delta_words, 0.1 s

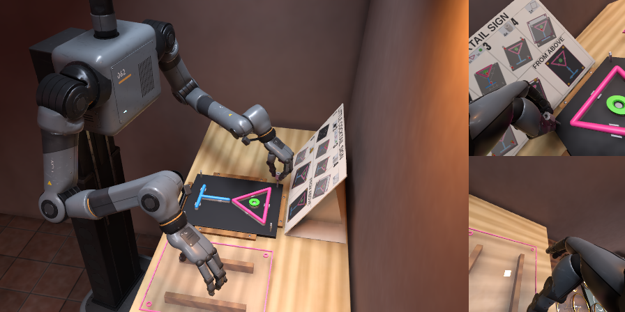R -70 836 676, 1 100 1, 80 0 -60, 96, tips 17 -13 122, 29 106 123, 6 107 125, -18 107 121. L 166 937 1173, -1 100 -1, -90 -1 43, 8, tips 16 -31 124, 24 -58 125, 6 -54 125, -14 -43 56. Base. Camera 1006, 1 59 81, 100 -1 0

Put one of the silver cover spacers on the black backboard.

R right 0t500500500i500500500m500500500r500500500 L right 2 down 7 away 1 tipaway 0 close 8t501486496i499508497m500506497r500500500 B500500500
